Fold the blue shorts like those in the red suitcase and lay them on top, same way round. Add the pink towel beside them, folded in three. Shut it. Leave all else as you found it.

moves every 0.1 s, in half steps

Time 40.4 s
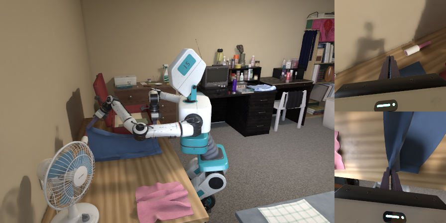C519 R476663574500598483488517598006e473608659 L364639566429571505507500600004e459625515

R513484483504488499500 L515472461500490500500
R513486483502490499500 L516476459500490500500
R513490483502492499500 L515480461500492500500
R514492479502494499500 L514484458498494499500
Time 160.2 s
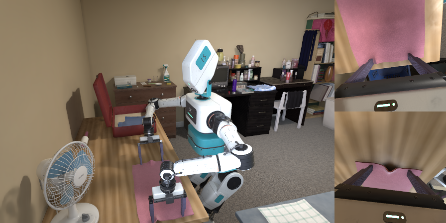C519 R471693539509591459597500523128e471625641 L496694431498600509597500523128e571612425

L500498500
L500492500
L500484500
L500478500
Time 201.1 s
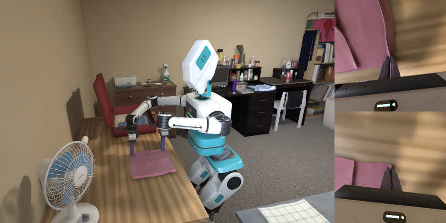C519 R434694567494600498477500597005e469617636 L487694581495600499477500597005e493608509

L500504500
hold
hold
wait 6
R501502496 L501498496
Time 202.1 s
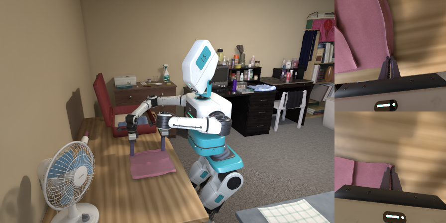C519 R434694567494600498477501597005e469617636 L487694581495600499477500597005e493608509

R502496492 L500492492
R504486485 L502486486
R504478478 L505478483
R505470474502500499500 L507472477
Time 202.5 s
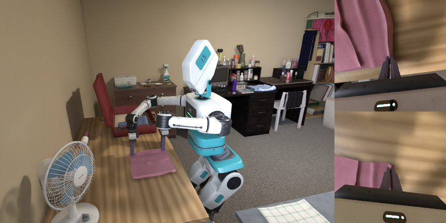C519 R435691564495600498477500597005e468616633 L488691578495600499477500597005e493606506

R506466473 L506468473
R507466469500500500500 L506466471
R507466469 L506468471
R507468469 L507470469
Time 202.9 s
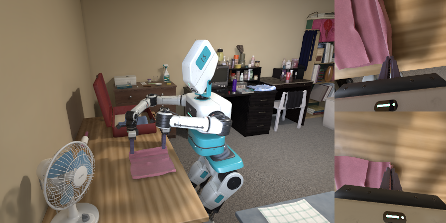C519 R436684557495600499477500597005e467612628 L489684572495600499477499597005e494601499

R507470467499500502500 L507470467
R508470465 L507472467
R508470465499500502500 L507472469
R508470465 L507472467
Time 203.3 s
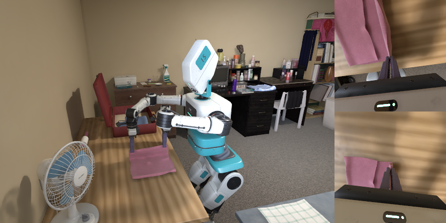C519 R438677550494600499477500597005e467609621 L491677564495600499477499597005e495598491

R508470465499500502500 L507472467e511476470
R508472465 L507472467
R509474463499500502500 L508476465
R508482459499500504500 L509484461
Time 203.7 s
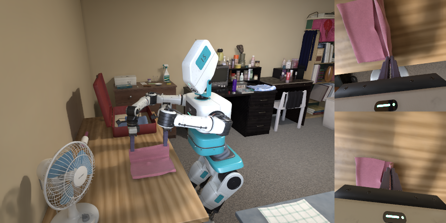C519 R440671542493600499478500597005e468606614 L493671557495600499477499597005e498593483

R508492457 L510492457
R510506457499500502500 L510504459
R510516459499500504500 L509514461
R509522461 L509522461
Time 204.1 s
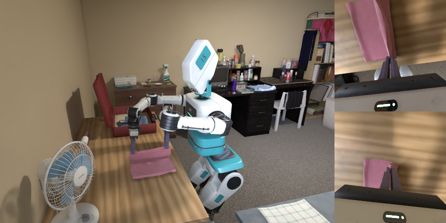C519 R442671532490600498478499597005e469606606 L495671548495600499477500597005e501594474

R509524461499500502500 L509524463
R509528463499500504500 L508526465
R506530464 L508528465
R506530464 L507530467
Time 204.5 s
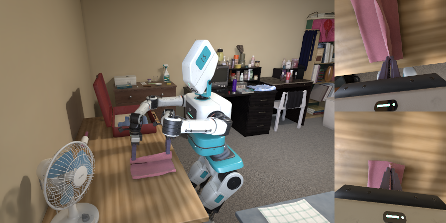C519 R444677524489599498478499597005e470609598 L497677539495600499477500597005e503597466

R507532467499500502500 L507530469
R507534469 L506532471
R506534471 L506532473
R505530474499500502500 L505528474
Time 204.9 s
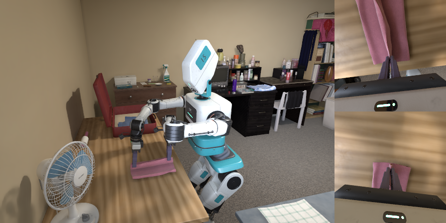C519 R446685517488599498478499598005e473613591 L498684533495600499477500597005e506601460

R504524478 L506524479
R504518485 L504518485e507502490
R503512490499500502500 L501512490
R502506494
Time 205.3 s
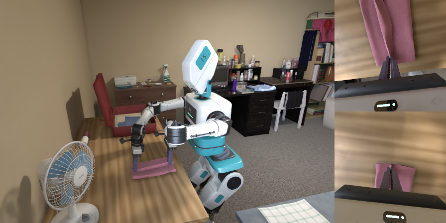C519 R447689513487599498478499598005e475615587 L499688529495600499477500597005e508603457

L501502498
hold
hold
R500502500500500500527 L500502500500500500527
R500504500 L500504500
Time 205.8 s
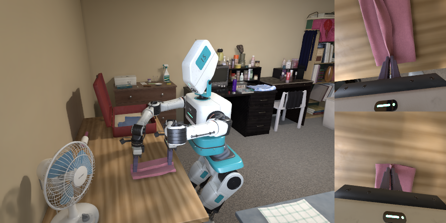C519 R447689513487599498478499598005e475615587 L499689529495600499477500597005e508603457

R501506498 L500506500
L501504498
hold
R499496498 L501496498
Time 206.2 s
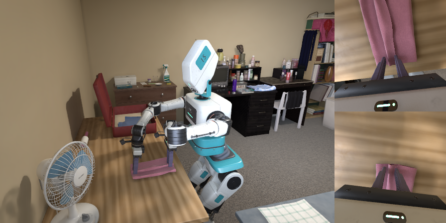C519 R447690513487599498478499598032e475616586 L499689529495600499477500597032e508603457

R499488498 L501488498
R501480498 L501480498
R502476499 L501476498
R500474500 L501474498
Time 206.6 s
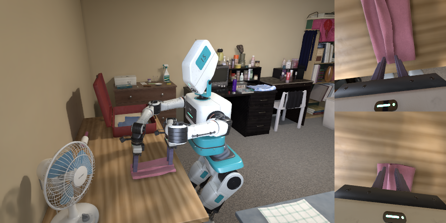C519 R447685512487599498478499598032e475614586 L499685528495600499477500597032e509601456

R500478500 L500478500
R500486500 L500486500
R500492500 L500494500
L500498500
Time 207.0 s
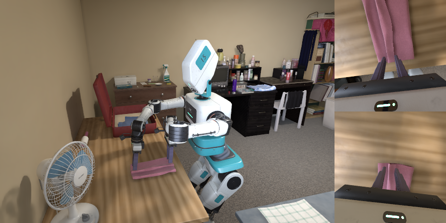C519 R447682512487599498478499598032e475612586 L500682528495600499477500597032e510599456

hold
hold
R500502506498498499468 L496500505500500500468
R501502513499498498500 L493500510
R498500520501500496500 L489502516
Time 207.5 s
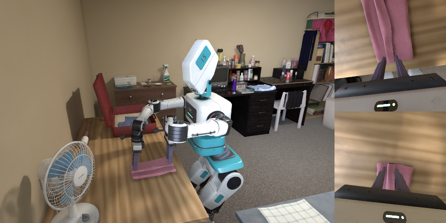C519 R447683513487599497477500597032e474612588 L499682529495600499477500597032e509599457

R501500525501500496500 L488502520
R501500527501500496500 L488504521
R500502529501500496500 L488504521
R501508527502500494500 L489510518500502500500
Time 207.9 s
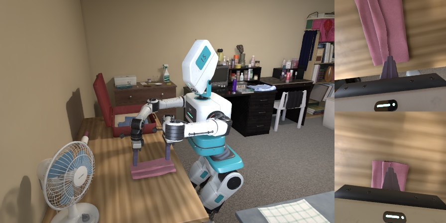C519 R447683519490599498477500597000e472612594 L496683534495600499477500597000e506600461

R502514523 L491516516
R501520517499500496500 L493520510
R501524511 L496522505
R500526506501498498500 L497526503
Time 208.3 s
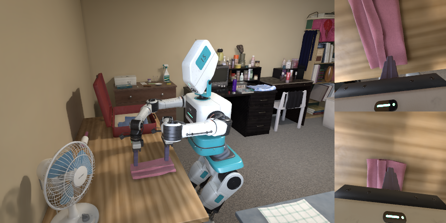C519 R447687523493600497477501597000e470614598 L494687536495600499478500598000e503603464

R499526502 L499524502
R498522499 L500520500
R500516500 L500514500
R500508500 Le499496504
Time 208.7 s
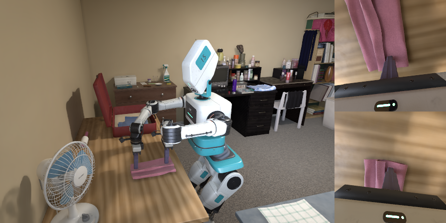C519 R447692524493600498476501597000e471617597 L494692536495600499478500597000e503606465

L500502500
hold
hold
R503500488500500500540 L503502488500500500540
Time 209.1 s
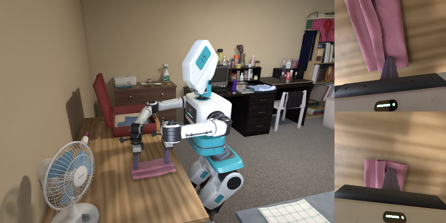C519 R447692524493600498476501597000e471617597 L494692536495600499478500597000e503605465

R507502477500500500540 L505502476500500500540
R507502467500500500540 L507502469500500500540
R507502467500500500540 L507502467498500499540
R507502469500500500540 L507502467498498499540
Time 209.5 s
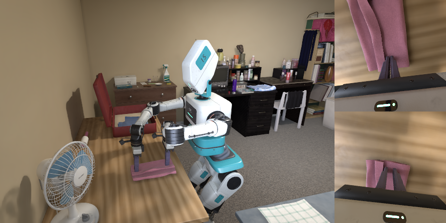C519 R448692517494600498476501597030e473617591 L496692530495600499478500598014e506605459

R506502473500500500540 L506502471500500500540
R504502480500500500540 L504502480500500500540
R503502490 L501502490500500500534
R501502496
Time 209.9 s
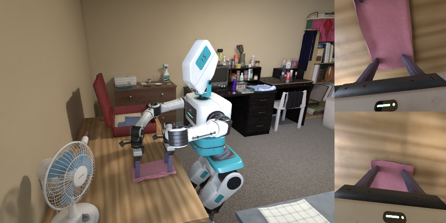C519 R449692513494600498476500597087e475617586 L497692526495600499477500597088e509605455

L501502498
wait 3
R500504500 L500504500
hold
L500506500
R501504498
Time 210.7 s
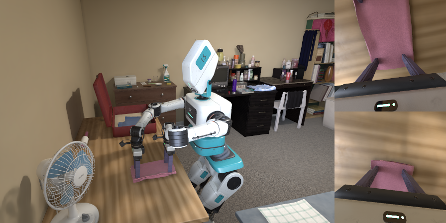C519 R449692513494600498476500597087e475617586 L497692526495600499478500597088e509605455

hold
R500504500
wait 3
B499500500
B497500500
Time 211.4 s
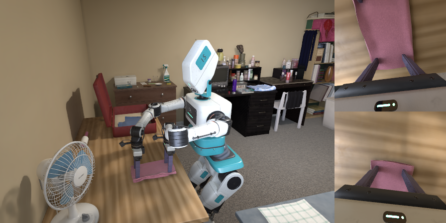C519 R450692513494600498476500597087e475617586 L497692526495600499478500597088e510605455

B496500500
B495500500
B494500500
B494500500
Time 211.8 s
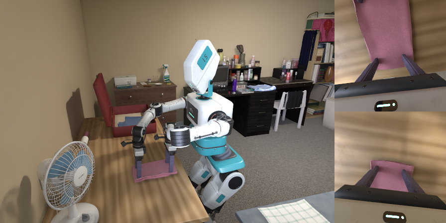C519 R452692513493600498476500597087e478617586 L499692526495600499477500597088e512605455

R502504501 B493500500
B492500500
B491500500
B491500500
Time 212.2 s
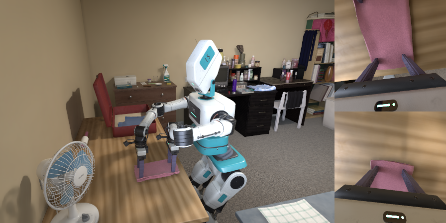C519 R455692514493600498476500597087e481617587 L502692527494600499477500597088e515605456

B491500500
B490500500
B490500499
B490500499
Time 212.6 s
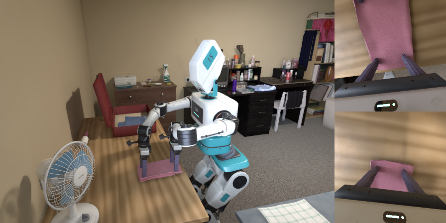C519 R460692515493600498477500597088e485617588 L507692528494600499478500597088e519605457

B490500500
B489500500
B489500500
B490500500
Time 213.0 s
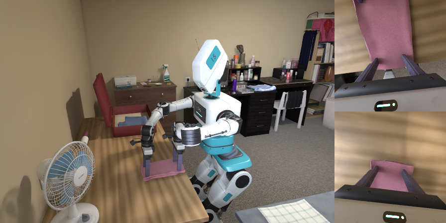C519 R464692516493600498477500597087e490617589 L511692529494600499478500597088e524605458

B491500500
B491500500
B492500500
B492500500
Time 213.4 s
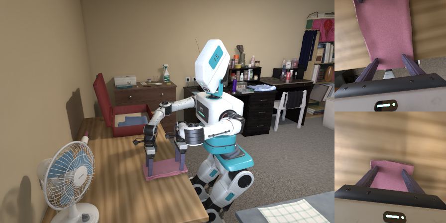C519 R468692517493600498477500597088e494617590 L515692530494600499478500597088e528605459

B493500500
B494500500
B494500500
B495500500
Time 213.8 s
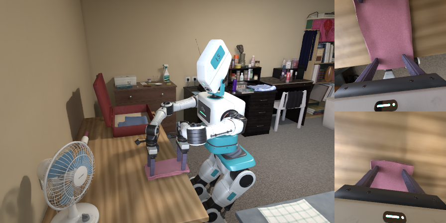C519 R471692518493600498477500597087e497617590 L518692530494600499478500597088e531605460

B496500500
hold
B499500500
hold
hold
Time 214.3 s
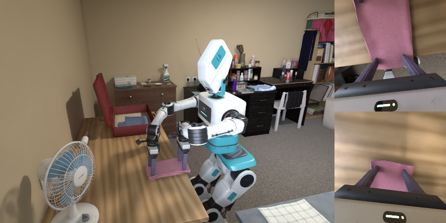C519 R472692518493600498477500597087e498617591 L519692531495600499478500597088e532605460

R500498500500500500500 L500500500500500500500
R500482500 L500494500
R499464504 L500488500
R494448521 L499482502
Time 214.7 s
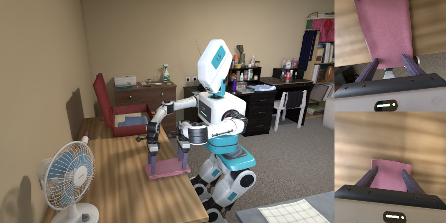C519 R471687518493600498476501597088e497615591 L519690530495600499478500597088e532604460

R491440539502502501500 L499476502
R490444555 L500472500500498500500
R490452566 L500472500500496500500
R486456571 L498474501499494502500
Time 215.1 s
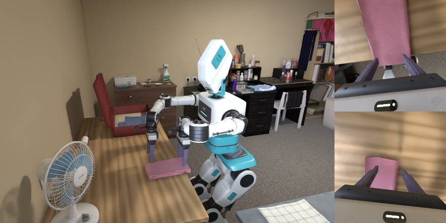C519 R469675531492600498477500597088e493608603 L519684531494600499476500597088e533601459

R488458571 L498476499501492504500
R492462573 L500478500501492504500
R495466576 L498480499501492504500
R500472579501500498500 L498484499499490504500
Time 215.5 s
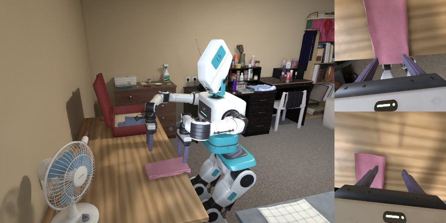C519 R467666548493600498477500597088e490604620 L518679530491600499469498595088e534598458

R505474578 L498486499499490504500
R507476579 L498484501501492504500
R507478579 L498484499501492504500
R506476581 L500486500501490502500
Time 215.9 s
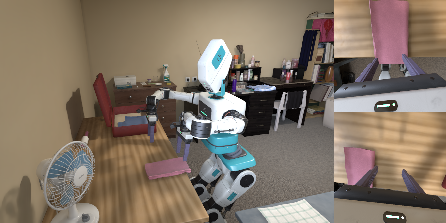C519 R468661566493600498477500597088e491602637 L518676530488599498463497593088e535596458

R506476581 L500488500499490502500
R508478579 L498488499499492504500
R510478580 L498486499501492504500
R515480577 L498486499501490504500
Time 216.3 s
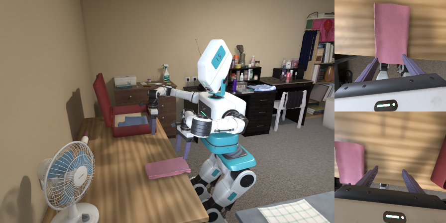C519 R470656584493600498477500597088e496601654 L518673530485599497456496590088e535594458

R522482577 L498486499501490504500
R526486578 L498488499499492504500e503480505
R530486577 L498488499499492504500e503480505
R532486576 L500486500501490504500e501492502
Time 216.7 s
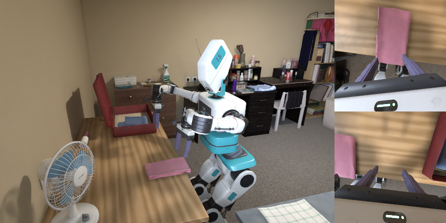C519 R476652601493600498477500597088e504602669 L517670530482598496450494587088e536591459

R531488573 L500486500501490504500e501492502
R525490559 L498490499499494504500
R517492542 L498492499499496502500
R509496521
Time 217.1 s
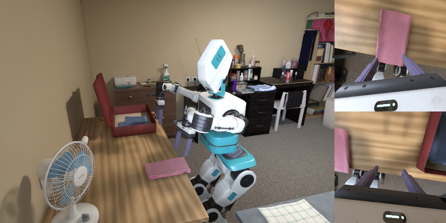C519 R481650613493600498477500597088e513603680 L517668530480598495446493584088e536589460

hold
hold
hold
B497500500
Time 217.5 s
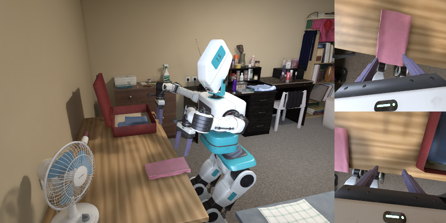C519 R481650613493600498477500597088e514603681 L517668530480598495446493584088e536589460

B488500500
B474500500
B461500500
B452500500
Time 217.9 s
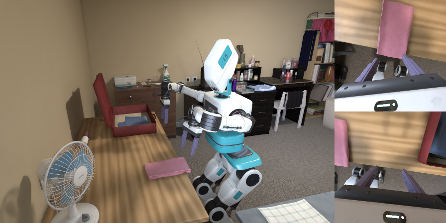C519 R494650616494600499477500597088e524603683 L530668533480598495446493584088e546589462

B445500500
B440500500
B439500500
B442500499
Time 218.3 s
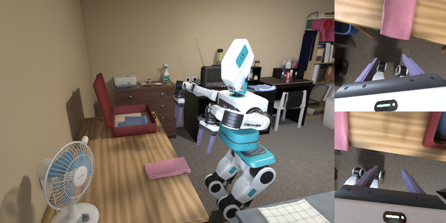C519 R520650621493600499477500597088e549603688 L556668539480598495446493584088e572589467

B447500499
B455500500
B466500500
B478500500
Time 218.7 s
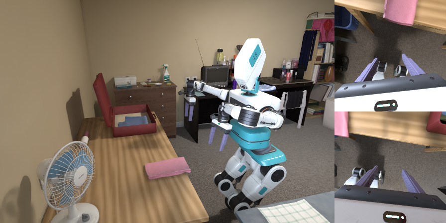C519 R538650625493600498477500597088e570603693 L574668543480598495446493584088e592589472

hold
hold
hold
hold
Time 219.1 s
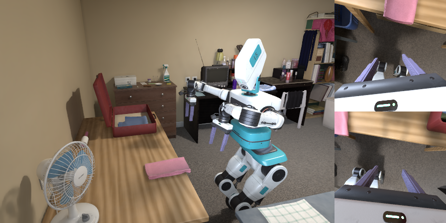C519 R538650625493600499477500597088e571603693 L574668543480598495446493584088e593589472

hold
hold
hold
L496500499498504501482
L492502498495510503500
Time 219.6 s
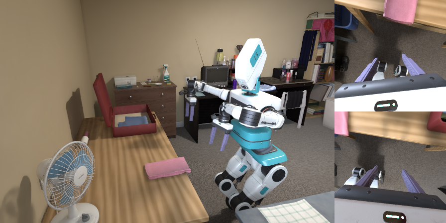C519 R539650625493600499477500597088e571603693 L574668543479598495447493585088e593589472

L490502499495516505500
L486504498492520506500
L480504496490524507500
L478504496489530509500
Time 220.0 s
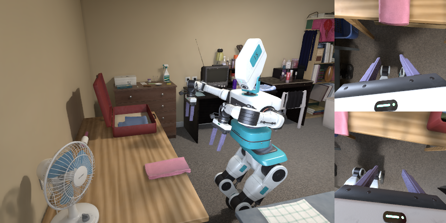C519 R539650625493600499477500597088e572603693 L571669542474596492461497592070e592589474

L478504498487532509500
L478506498487530511500
L476506497487530511500
L478506496485530510500
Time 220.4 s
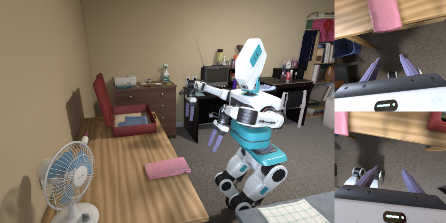C519 R539650625493600499477500597088e572603693 L566670541465593490484505599070e591589475

L478508496483530510500
L478508496483528510500
L478508496483528510500e493490517
L480510496480528511500
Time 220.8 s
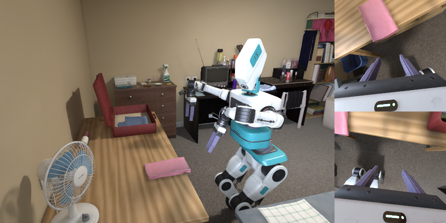C519 R539650625493600499477500597088e572603693 L561672540456589487506518598070e589588478

L480510498480526511500
L480512496480526511500
L480512496478526510500
L482512497478524512500
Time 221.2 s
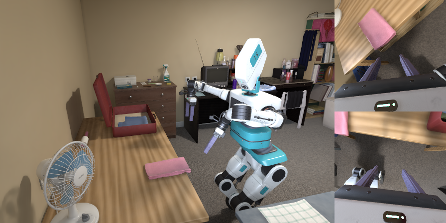C519 R539650625493600499477500597088e572603693 L556674540446582483524535591070e586588483

L482512497478524512500
L482512499478524510500
L480512498478524510500
L480512498478524512500
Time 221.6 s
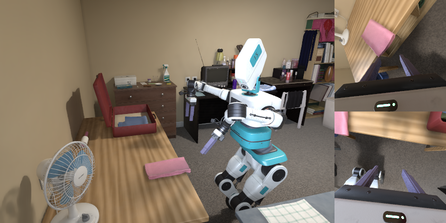C519 R539650625493600499477500597088e572603693 L552677539436574480536552578070e583588489

L480514496478524512500
L480514498476522512500e486502535
L480516498474522511500e484504541
L478516498474520511500e484508543
